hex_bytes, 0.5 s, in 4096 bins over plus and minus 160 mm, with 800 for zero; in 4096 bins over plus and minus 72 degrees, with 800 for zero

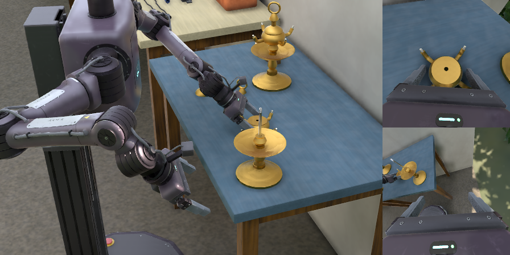R -26 847 1044, 57 73 38, 25 28 -92, 110. L 174 1089 1690, 72 68 -13, -18 0 -98, 101. Base. Camera 1910, -2 54 84, 100 4 0

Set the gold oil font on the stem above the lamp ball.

8008008008008008000007E880285B8047FD7FD5DC800800800
